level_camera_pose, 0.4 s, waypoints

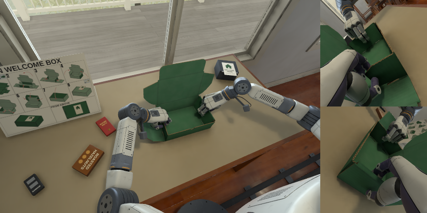R 296 728 511, -15 98 9, -94 -11 -34, 18, tips 13 30 125, 23 63 125, 6 63 125, -10 43 56, -22 41 52. L 80 739 428, 27 96 10, -90 29 -34, 0, tips 19 -37 106, 19 -51 108, 6 -45 63, -11 -43 56, -22 -42 51. Base. Camera 775, 7 80 59, 100 -9 0
R574682378485598509406489466018t500500500i500500500m500500500r500500500l500500500 L520685357527596510410529466000t500500500i500500500m500500500r500500500l500500500 B500500500

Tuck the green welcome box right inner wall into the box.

R574683378492597523406500467018r500500501l501500499 L520685357527596510410529467000t503478484i505520483l501500500
